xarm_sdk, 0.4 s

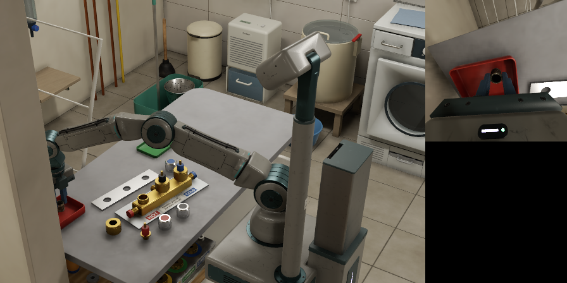R 704 264 38, -1 1 -100, -17 -98 0, 26. Base. Camera -638 1404 1387, 46 -70 -55, -84 -55 0
arm.set_servo_cartesian([703.7, 264.1, 38.1, -179.8, 0.4, -10.0])
arm.set_gripper_position(200)
base.move(0.0, 0.0, 0.0)

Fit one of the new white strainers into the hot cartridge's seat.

arm.set_servo_cartesian([703.6, 263.1, 43.8, -179.8, 0.4, -10.0])
arm.set_gripper_position(324)
